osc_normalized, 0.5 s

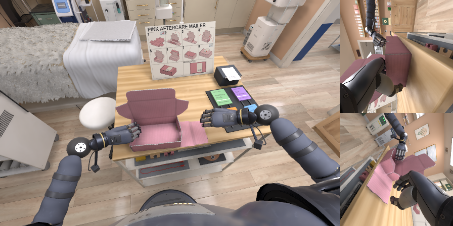R 416 -226 951, 45 23 -87, 0 97 26, 24, tips 15 27 124, 21 67 126, 4 66 125, -13 67 122, -27 69 109. L 451 118 913, 73 -29 -62, 24 96 -17, 26, tips 15 -26 124, 21 -67 126, 3 -68 125, -12 -68 122, -28 -70 109. Base. Head -8 54. Camera 122 -10 1482, 58 -8 -81, -14 -99 0

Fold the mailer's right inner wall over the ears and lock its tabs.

[-0.173, -0.626, -0.126, 0.134, 0.569, -0.094, 0.49, 0.000, 0.000, 0.000, 0.000, 0.000, 0.000, 0.000, 0.000, 0.000, 0.000, 0.000, 0.000, 0.000, 0.000, 0.000, 0.000, 0.000, 0.000, 0.000, 0.000, 0.000, 0.46, 0.000, 0.000, 0.000, 0.000, 0.000, 0.000, 0.000, 0.000, 0.000, 0.000, 0.000, 0.000, 0.000, 0.000, 0.000, 0.000, 0.000, 0.000, 0.000, 0.000]
